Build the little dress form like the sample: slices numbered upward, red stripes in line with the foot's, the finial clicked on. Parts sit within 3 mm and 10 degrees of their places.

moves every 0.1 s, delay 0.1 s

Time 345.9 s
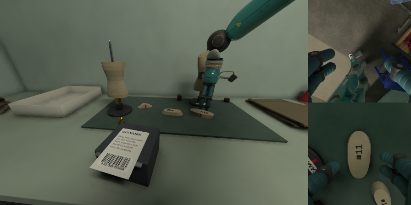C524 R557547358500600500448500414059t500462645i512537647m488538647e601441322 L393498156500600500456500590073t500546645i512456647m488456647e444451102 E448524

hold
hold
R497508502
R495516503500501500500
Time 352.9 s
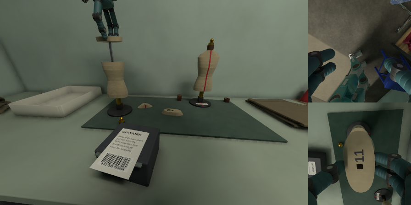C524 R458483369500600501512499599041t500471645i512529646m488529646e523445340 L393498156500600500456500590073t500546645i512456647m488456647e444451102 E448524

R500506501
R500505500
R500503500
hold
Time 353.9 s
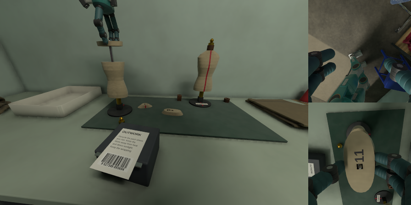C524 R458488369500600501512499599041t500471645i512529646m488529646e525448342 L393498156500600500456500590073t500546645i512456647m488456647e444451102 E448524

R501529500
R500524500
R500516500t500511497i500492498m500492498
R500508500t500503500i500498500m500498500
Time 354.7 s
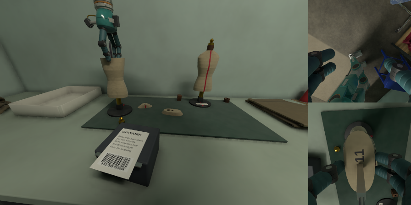C524 R458500369500600501512499599045t500469645i512531646m488531647e527453343 L393498156500600500456500590073t500546645i512456647m488456647e444451102 E448524

Rt500489500i500509500m500509500
Rt500492500
hold
Ri500502500m500502500
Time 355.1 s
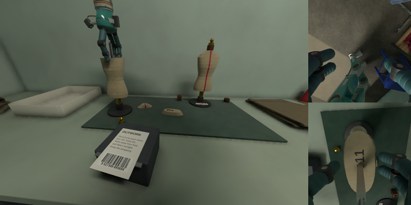C524 R458501369500600501512499599062t500460645i512539647m488539647e527453343 L393498156500600500456500590073t500546645i512456647m488456647e444451102 E448524

hold
hold
R491486501
R484474501t500504500i500496500m500496500
R496476500500501500500t500505500i500495500m500495500
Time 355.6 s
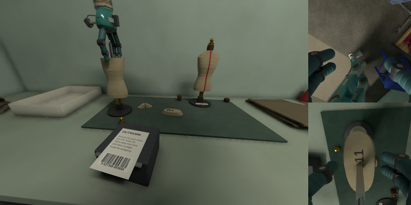C524 R455497369500600501512499599063t500459645i512540646m488540647e522450341 L393498156500600500456500590073t500546645i512456647m488456647e444451102 E448524

R517489499t500505500i500495500m500495500
R539503498500502500500t500502500i500499500m500499500
R551516497499502500500t500507499i500495499m500495499
R554526496t500503500i500498500m500498500
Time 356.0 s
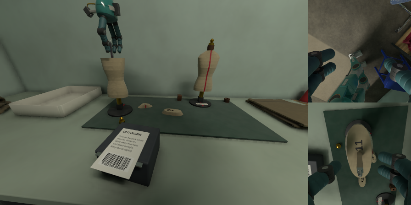C524 R465494368500600501514499599054t500464645i512535647m488535647e537450345 L393498156500600500456500590073t500546645i512456647m488456647e444451102 E448524

R551532495499501500500t500508499i500493499m500493499
R548536495499502500500t500498501i500500501m500500501
R546539496e550503496
R544542496499501500500e543501494
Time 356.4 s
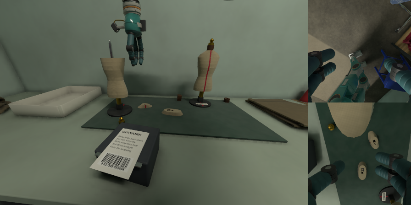C524 R487508366500600501516499599046t500469645i512531646m488531646e561453345 L393498156500600500456500590073t500546645i512456647m488456647e444451102 E448524

R542544496t500498500
R541546496499501500500
R539545497
R537547497500501500500
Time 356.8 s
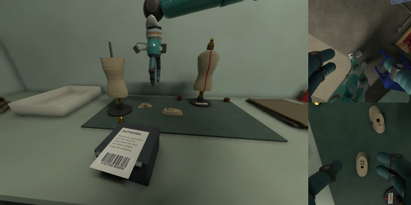C524 R505527364500600500518500598050t500466646i512533647m488533647e576454342 L393498156500600500456500590073t500546645i512456647m488456647e444451102 E448524

R534546497500501500500
R528538497
R520527498
R510514499
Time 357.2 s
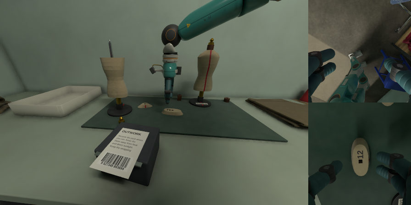C524 R518545363500600500519500598050t500466646i512533647m488533647e582455340 L393498156500600500456500590073t500546645i512456647m488456647e444451102 E448524

hold
R500500500
hold
R500501500500501500500
R502508500
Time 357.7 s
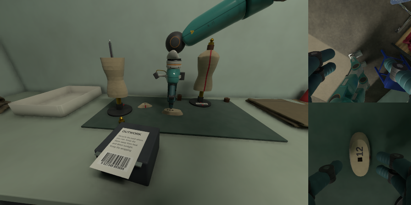C524 R520547363500600500519500598050t500466646i512533647m488533647e582455340 L393498156500600500456500590073t500546645i512456647m488456647e444451102 E448524

R505516500500501500500
R505519500
R503517499
R502514499
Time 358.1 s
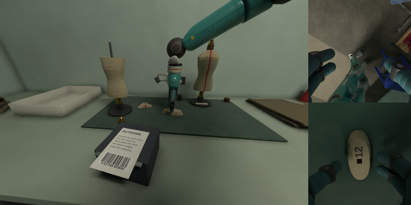C524 R521553363500600500520500598050t500466646i512533647m488533647e581458340 L393498156500600500456500590073t500546645i512456647m488456647e444451102 E448524

R501511499t500504500i500495500m500495500
R501506500t500505500i500494500m500494500
Rt500505500
Rt500505500i500494500m500494500
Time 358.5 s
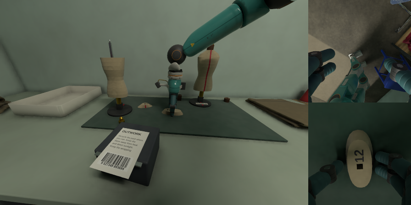C524 R522557363500600500520500598043t500469646i512529647m488529647e581459341 L393498156500600500456500590073t500546645i512456647m488456647e444451102 E448524

Rt500505500i500494500m500494500
Rt500505500i500494500m500494500
Rt500501499i500499499m500498499
Rt500507498i500495498m500495498
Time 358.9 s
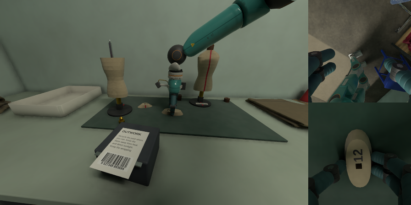C524 R522557363500600500520500598036t500472646i512524647m488525647e581459341 L393498156500600500456500590073t500546645i512456647m488456647e444451102 E448524

Rt500513496i500491497m500491497
Rt500517495i500488497m500488497
R499497500
R498482500m500488496
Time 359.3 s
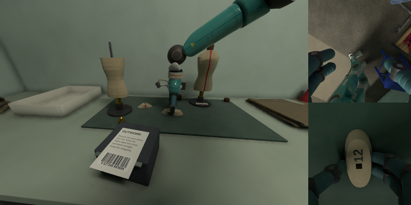C524 R522556363500600500520500598033t500474645i512524647m488524647e581459341 L393498156500600500456500590073t500546645i512456647m488456647e444451102 E448524

R495465501i500488496
R486452502
R476446502
R470445503500499500500e488491504
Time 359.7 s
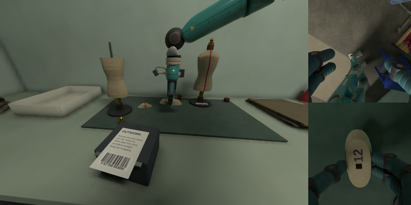C524 R516538363500600500520500598033t500474645i512523646m488524646e582454339 L393498156500600500456500590073t500546645i512456647m488456647e444451102 E448524

R468445503e482492506
R467446504500499500500e478494507
R466447503500498499500
R466446503
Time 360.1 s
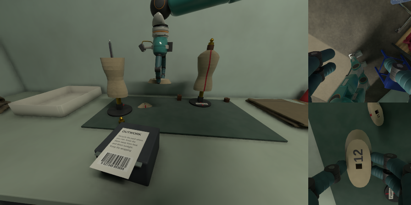C524 R502514365500600500518500598033t500474645i512523646m488524646e573451342 L393498156500600500456500590073t500546645i512456647m488456647e444451102 E448524

R466447503500498500500
R465447503
R464448504500499500500
R462451504500498500500e454485500
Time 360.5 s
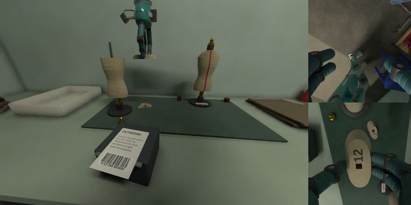C524 R487492366500600500516500599033t500474645i512523646m488524646e557448345 L393498156500600500456500590073t500546645i512456647m488456647e444451102 E448524

R458455504e449483496
R451467504501499500500e441487493
R446484504501499499500
R453496504
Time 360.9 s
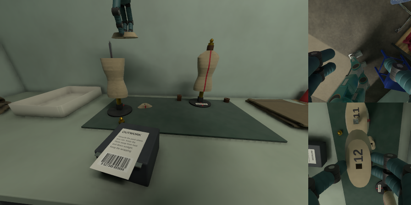C524 R467478368500600499513501599033t500474645i512523646m488524646e532443342 L393499156500600500456500590073t500546645i512456647m488456647e444451102 E448524

R465502504501499500500
R483503503
R495501501
hold
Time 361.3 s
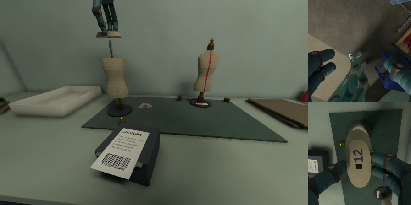C524 R458478369500600500512500599033t500474645i512523646m488524646e521443339 L393498156500600500456500590073t500546645i512456647m488456647e444451102 E448524

hold
R501505501500500501500
R501509501501500502500
R501511500
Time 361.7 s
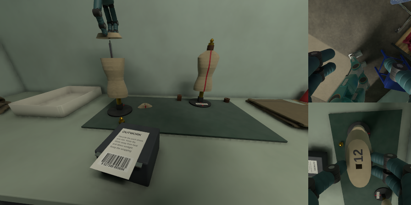C524 R458480369499600501512499599033t500474645i512523646m488524646e523444340 L393499156500600500456500590073t500546645i512456647m488456647e444451102 E448524

R500510500
R500510500
R500513500
R500522500
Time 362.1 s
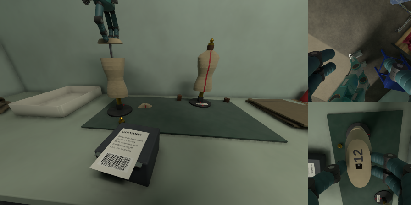C524 R458485369499600501513499599033t500474645i512523646m488524646e525447341 L393499156500600500456500590073t500546645i512456647m488456647e444451102 E448524

R500529500
R500527501
R500520501t500512497i500491498m500491498
R500511500t500504499i500497499m500497499
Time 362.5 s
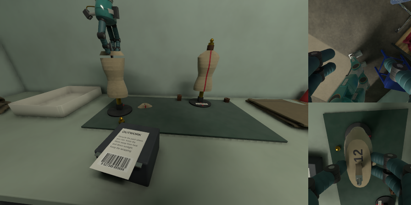C524 R458496369499600501513499599033t500474645i512523646m488524646e527451343 L393498156500600500456500590073t500546645i512456647m488456647e444451102 E448524

Rt500499500i500501500m500501500
Rt500498500i500502500m500502500
Rt500497500i500503500m500503500
Rt500496500i500504500m500504500
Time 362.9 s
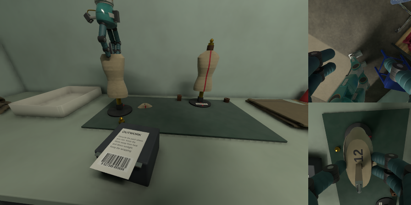C524 R458497369499600501513499599037t500471645i512526647m488526647e527452343 L393499156500600500456500590073t500546645i512456647m488456647e444451102 E448524

Rt500490500i500511500m500511500
Rt500492500i500509500m500509500
Rt500495500
hold
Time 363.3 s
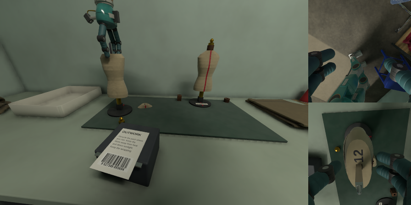C524 R458497369499600501513499599055t500463645i512535647m488535647e527452343 L393498156500600500456500590073t500546645i512456647m488456647e444451102 E448524

hold
hold
R491486501
R481473503500501500500t500504500i500496500m500496500
R476474509500508500500t500505500i500495500m500495500
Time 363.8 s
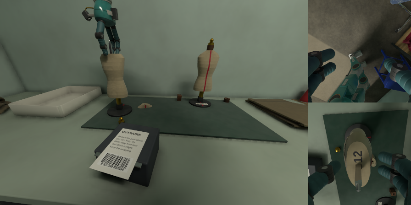C524 R454491370498600501513499599055t500463645i512535647m488535647e521449341 L393498156500600500456500590073t500546645i512456647m488456647e444451102 E448524

R480484516500517499500t500505500
R492494521500523500500t500501500i500499500m500499500
R504500523501527500500t500506499i500495499m500495499
R512505523501529500500t500503500i500498500m500498500
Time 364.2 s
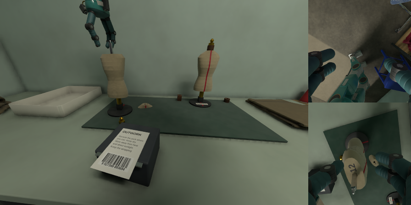C524 R450488378499600501543500590046t500468645i512531646m488531646e508448334 L393499156500600500456500590073t500546645i512456647m488456647e444451102 E448524

R512506521500529500500t500509498i500493499m500493499
R512508519500528500500t500499500i500500501m500500501
R511509517501528500500i500501500m500501500
R512511516501528500500t500496501
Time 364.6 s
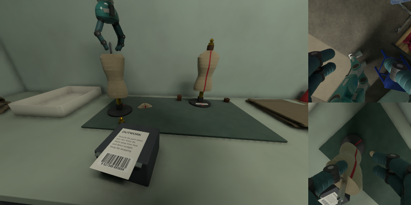C524 R455491386500600501577500564040t500471645i512528647m488528647e505449333 L393499156500600500456500590073t500546645i512456647m488456647e444451102 E448524

R513512514500528500500
R514514512500529500500
R514516510500529501500
R514518508500528501500
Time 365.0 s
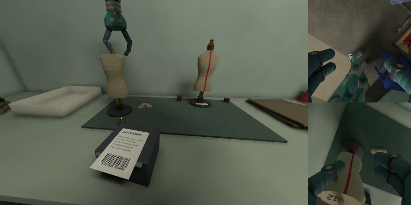C524 R461497391500600501596500527043t500469645i512529646m488530646e510452336 L393499156500600500456500590073t500546645i512456647m488456647e444451102 E448524

R515519507500528500500
R515521505500528500500
R515523502500529501500
R516525500500529501500
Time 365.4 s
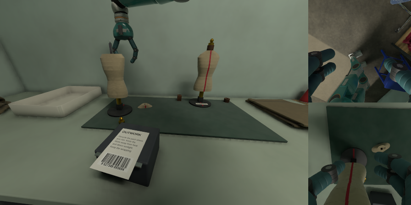C524 R468506393500600501599500485043t500469645i512529646m488530646e521457342 L393499156500600500456500590073t500546645i512456647m488456647e444451102 E448524

R517527499500529501500
R517529497500528500500
R518530494499528500500
R518532491499529501500
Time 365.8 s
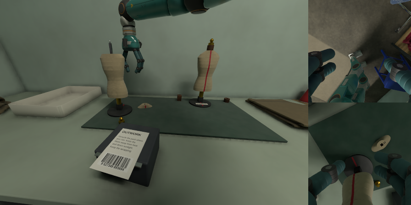C524 R475518392500600500584500446043t500469645i512529646m488530646e534461346 L393498156500600500456500590073t500546645i512456647m488456647e444451102 E448524

R519535490500529501500
R520537488500529500500
R520538487500528500500
R520539486500528501500
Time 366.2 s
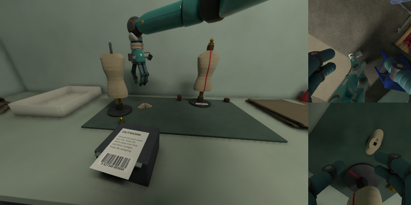C524 R483533387500600501554501416043t500469645i512529646m488530646e546466348 L393498156500600500456500590073t500546645i512456647m488456647e444451102 E448524

R519537486500527501500e522505500
R516530488499523501500
R511520491499516500500
R506511495500508500500
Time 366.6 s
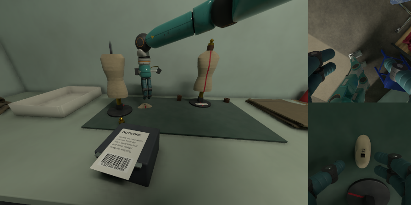C524 R490547382500600500524500403043t500469645i512529646m488530646e553468348 L393499156500600500456500590073t500546645i512456647m488456647e444451102 E448524

R502504499500503500500
hold
hold
R497507500
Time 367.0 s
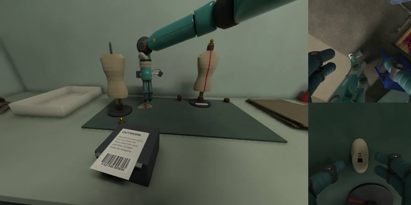C524 R491548381500600500521500402043t500469645i512529646m488530646e554469348 L393499156500600500456500590073t500546645i512456647m488456647e444451102 E448524

R494515499
R495519498
R496517499
R498514500
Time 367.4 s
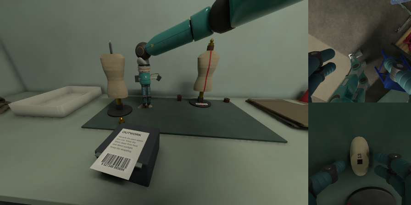C524 R489555381500600500521500402043t500469645i512529646m488530646e551472348 L393499156500600500456500590073t500546645i512456647m488456647e444451102 E448524

R498510500t500504500i500496500m500496500
R499506500
Rt500505500i500496500m500496500
Rt500505500i500496500m500496500
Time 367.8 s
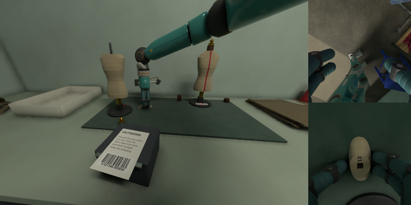C524 R488557381500600500521500402036t500473645i512526646m488526646e550474348 L393499156500600500456500590073t500546645i512456647m488456647e444451102 E448524

Rt500504500i500496500m500496500
Rt500504500i500496500m500496500
Rt500504500i500496500m500496500
Rt500499500i500499500m500496500
Rt500503499i500498499m500499499
